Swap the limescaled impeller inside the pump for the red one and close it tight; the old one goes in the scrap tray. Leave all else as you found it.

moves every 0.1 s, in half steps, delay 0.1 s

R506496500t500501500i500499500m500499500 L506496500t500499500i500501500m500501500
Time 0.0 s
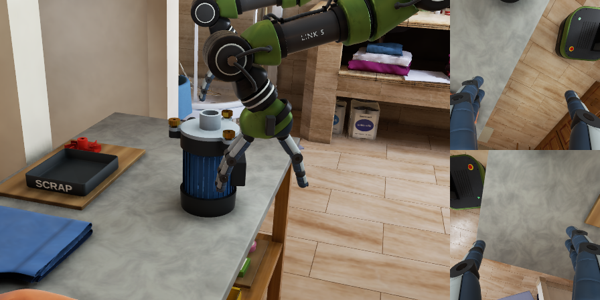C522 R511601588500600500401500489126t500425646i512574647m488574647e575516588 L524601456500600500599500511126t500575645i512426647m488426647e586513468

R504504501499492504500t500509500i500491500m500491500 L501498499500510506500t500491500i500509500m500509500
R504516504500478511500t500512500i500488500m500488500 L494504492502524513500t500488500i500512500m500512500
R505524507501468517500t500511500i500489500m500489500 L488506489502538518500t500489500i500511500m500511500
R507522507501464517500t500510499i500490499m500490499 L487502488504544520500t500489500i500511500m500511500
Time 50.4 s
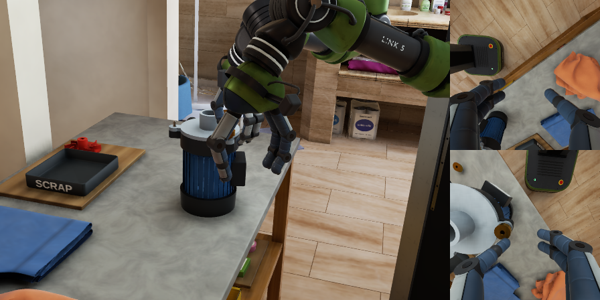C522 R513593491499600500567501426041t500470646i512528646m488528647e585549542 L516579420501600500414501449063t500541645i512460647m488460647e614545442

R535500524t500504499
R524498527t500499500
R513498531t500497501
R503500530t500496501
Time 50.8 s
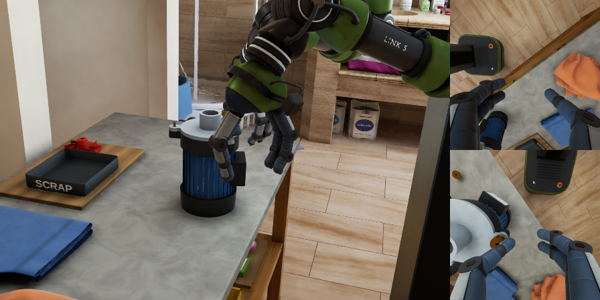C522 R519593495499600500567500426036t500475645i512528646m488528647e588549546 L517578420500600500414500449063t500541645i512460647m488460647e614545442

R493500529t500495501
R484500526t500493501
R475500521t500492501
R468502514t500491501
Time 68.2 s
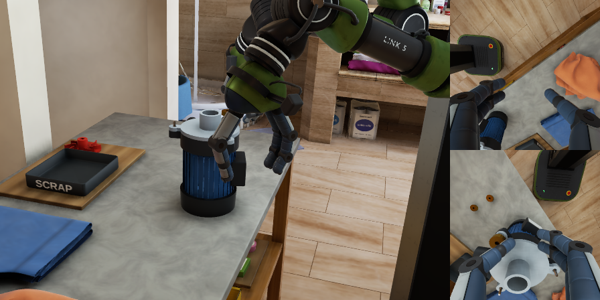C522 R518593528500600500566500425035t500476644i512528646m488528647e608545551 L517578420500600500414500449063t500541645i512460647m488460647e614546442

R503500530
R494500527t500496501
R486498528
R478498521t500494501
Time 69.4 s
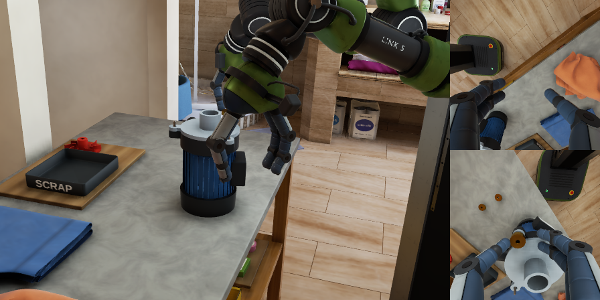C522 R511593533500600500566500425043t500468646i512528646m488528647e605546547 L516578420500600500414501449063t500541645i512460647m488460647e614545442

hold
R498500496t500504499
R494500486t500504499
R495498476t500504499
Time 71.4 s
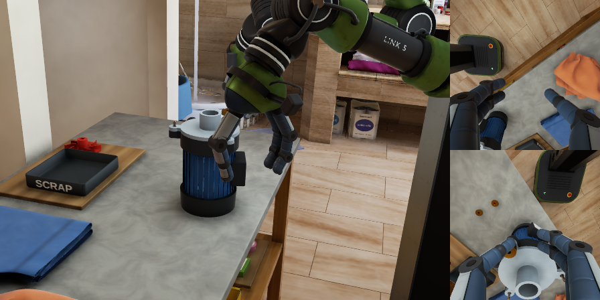C522 R517593534501600500566500425036t500475645i512528646m488528647e609545549 L517578420500600500414500449063t500541645i512460647m488460647e614545441

R466500499t500492501
R468500487t500494501
R475500477
R485500472
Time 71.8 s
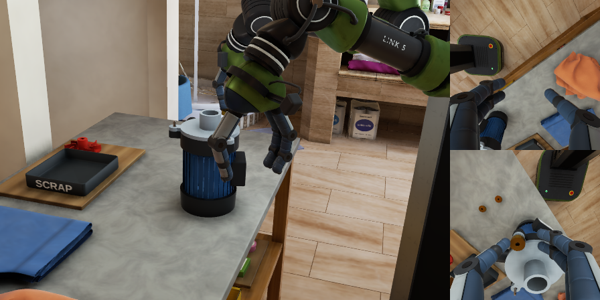C522 R511593533500600500566500425044t500467646i512528646m488528647e604547547 L516578420501600500414501449063t500541645i512460647m488460647e614545441

R497498470t500501500
R507498471t500503500
R516498474t500504500
R523498478t500505499
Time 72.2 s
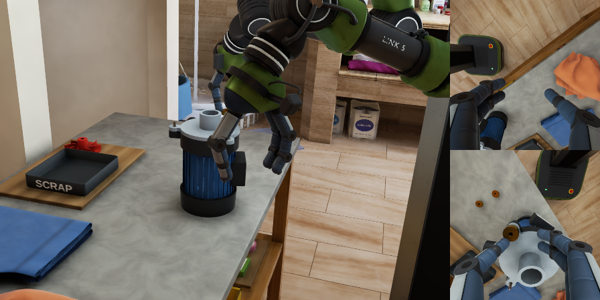C522 R510593528500600500566500425046t500465647i512528646m488528647e602547547 L516578420500600500414500449063t500541645i512460647m488460647e614545442

R530500485t500507499
R536500493t500509499
R540502504t500509499
R542502517t500509498
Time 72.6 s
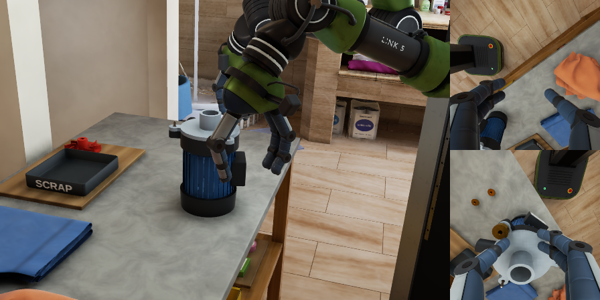C522 R514593525499600500567501426039t500471646i512528646m488528647e604546550 L516579419501600500414501449063t500541645i512460647m488460647e614545441

R538502527
R523500532t500500499
R507500531t500497501
R496500529t500496501
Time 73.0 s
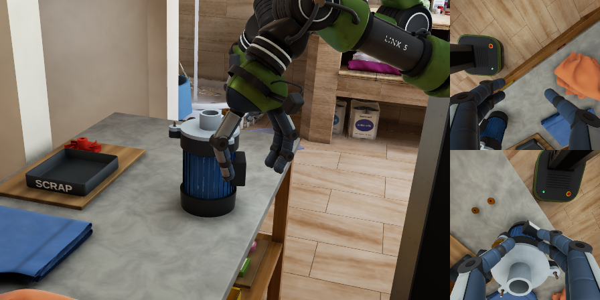C522 R519593530500600500566500425036t500474644i512528646m488528647e609545551 L517578420500600500414500449063t500541645i512460647m488460647e614545442

R488500525
R483498522t500496501
R475498518
R469498510t500493502
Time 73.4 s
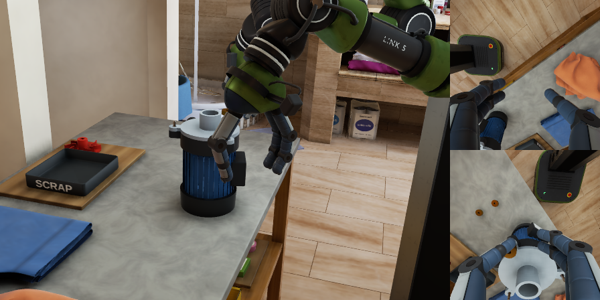C522 R517593534501600500566500425035t500476644i512528646m488528647e609545549 L517578420500600500414500449063t500541645i512460647m488460647e614545441

R466500499t500492502
R470500491t500493502
Rt500495501
Rt500499500
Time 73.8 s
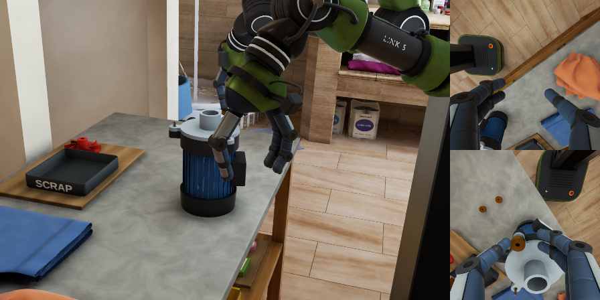C522 R511593534500600500566500425043t500467647i512528646m488528647e605546547 L516578420500600500414500449063t500541645i512460647m488460647e614545441

Rt500501499
Rt500503499
Rt500504499
hold
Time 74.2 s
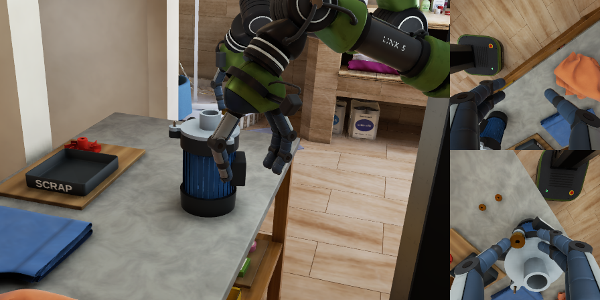C522 R511593534500600500566500425043t500468646i512528646m488528647e605546547 L516578420500600500414500449063t500541645i512460647m488460647e614545442

Rt500505500
R498500496t500505500
R494500486t500505499
R495500476
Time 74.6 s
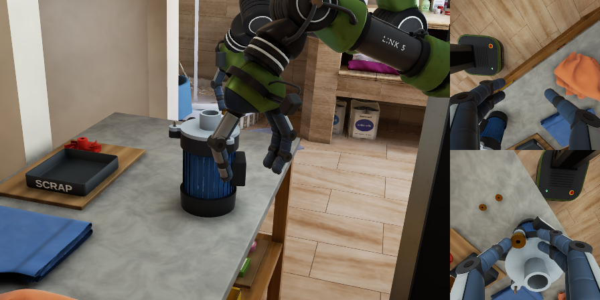C522 R511593533500600500566500425041t500469646i512528646m488528647e604547547 L516578420500600500414500449063t500541645i512460647m488460647e614545442

R499498469
R506498467t500505499
R514500470t500507499
R524500473t500508499
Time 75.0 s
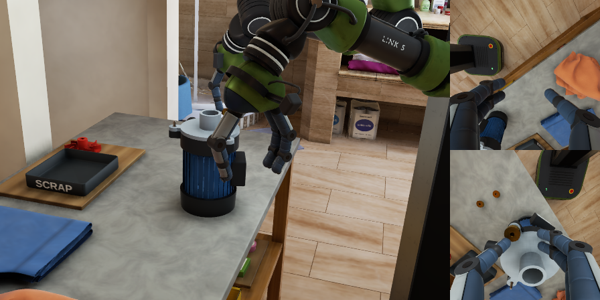C522 R510593529500600500566500425043t500468646i512528646m488528647e602547547 L516578420501600500414500449063t500541645i512460647m488460647e614545442

R533500482
R538502494t500507499
R541502505
R537502515t500503499
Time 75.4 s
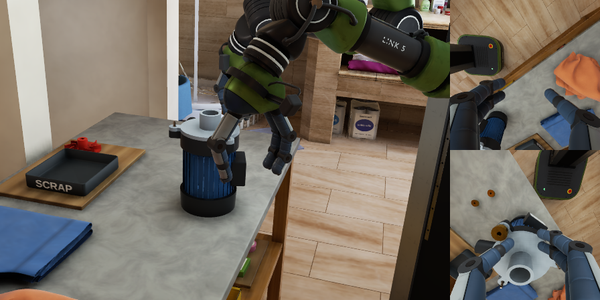C522 R515593526500600501566500425035t500476645i512528646m488528647e605546550 L516578420500600500414501449063t500541645i512460647m488460647e614545442

R526500522t500499500
R517498526t500496501
R507498528t500495501
R498500528
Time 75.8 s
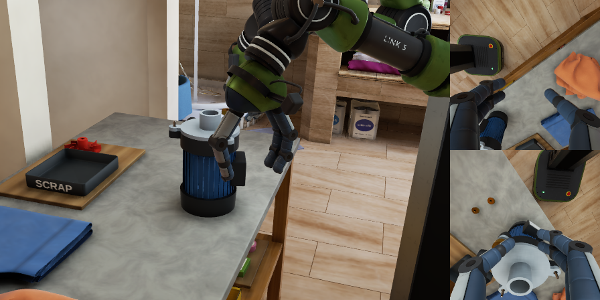C522 R518593530500600500566500425036t500475645i512528646m488528647e609545551 L516578420500600500414500449063t500541645i512460647m488460647e614545442

R491500527t500495501
R483498525t500494501
R474498520t500493501
R468498508t500492501
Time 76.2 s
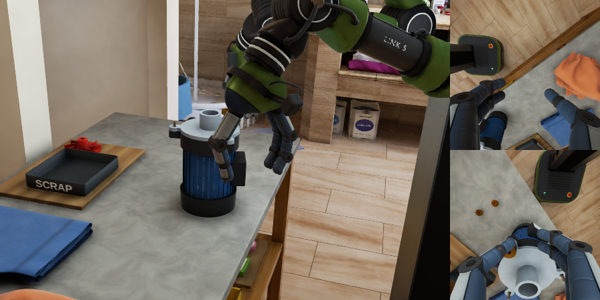C522 R517593534501600500566500425036t500474645i512528646m488528647e609545549 L517578420500600500414500449063t500541645i512460647m488460647e614545441

R466500499
R468500487t500494501
R476500478t500497501
R485500472t500500501
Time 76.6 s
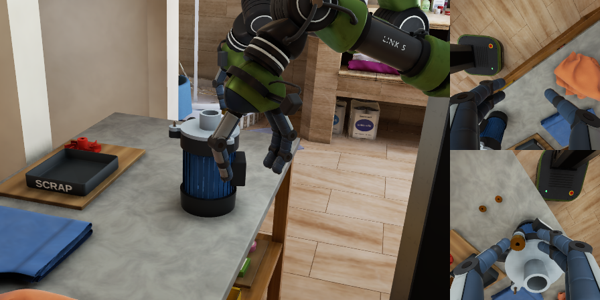C522 R511593533500600500566500425044t500467646i512528646m488528647e604547547 L516578420501600500414501449063t500541645i512460647m488460647e614545441

R497498470t500503500
R507498471t500505499
R516498474t500506499
R523500478t500507499
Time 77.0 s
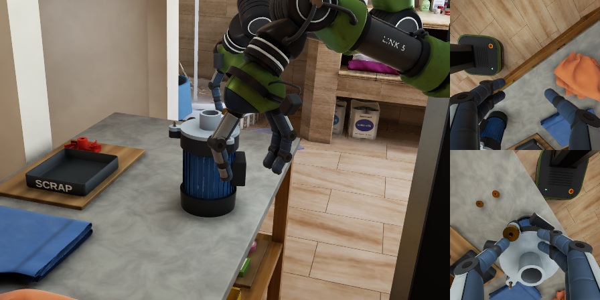C522 R510592528500600500566500425045t500465646i512528646m488528647e602547548 L516578420500600500414500449063t500541645i512460647m488460647e614545442

R529500483t500509499
R536500493t500510498
R541500502t500509498
R539494511
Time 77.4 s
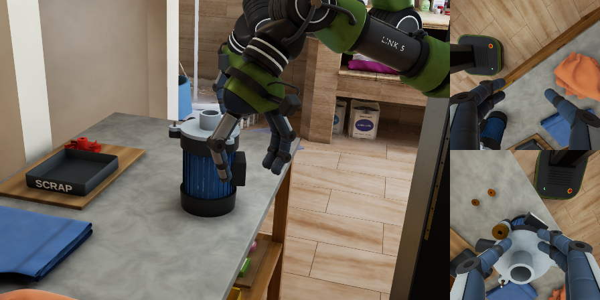C522 R514592526500600500567500425037t500474645i512528646m488528647e604546550 L516579420501600500414501449063t500541645i512460647m488460647e614545442

R527480509
R495476523t500497501
R454484553t500496501
R438504568500522500500t500496501
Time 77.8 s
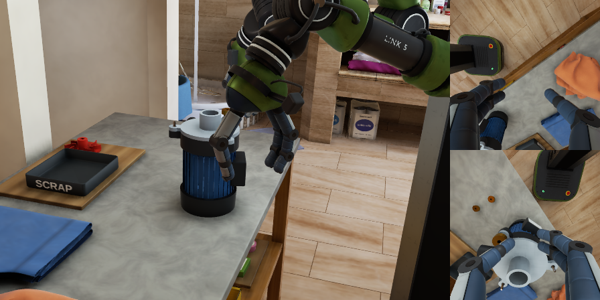C522 R515590530500600500566500425037t500473645i512528646m488528647e606546549 L517578420500600500414500449063t500541645i512460647m488460647e614545442

R453526552500558500500
R481532526500592500500
R499522510501612501500
R504508504503598500500
